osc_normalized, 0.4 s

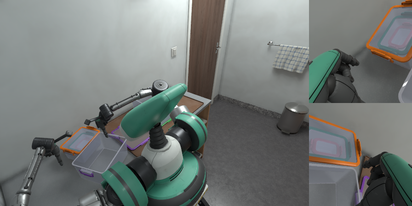R 516 35 191, 3 1 -100, 100 -9 3, 68, tips 15 -10 124, 15 103 125, 7 43 74, -10 40 66, -21 39 60. L 524 296 188, 4 -2 -100, -99 10 -4, 68, tips 15 10 124, 15 -101 125, 7 -44 74, -10 -40 66, -21 -39 59. Base. Camera -280 346 866, 61 -59 -54, -72 -69 -6

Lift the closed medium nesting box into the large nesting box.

[0.545, -0.037, -0.040, 0.007, 0.030, 0.366, -0.42, 0.000, 0.000, 0.000, 0.000, 0.000, 0.000, 0.000, 0.000, 0.000, 0.000, 0.000, 0.000, 0.000, 0.000, 0.000, 0.253, -0.169, -0.045, -0.023, 0.031, 0.375, -0.40, 0.000, 0.000, 0.000, 0.000, 0.000, 0.000, 0.000, 0.000, 0.000, 0.000, 0.000, 0.000, 0.000, 0.000, 0.000, 0.000, 0.000, 0.000]
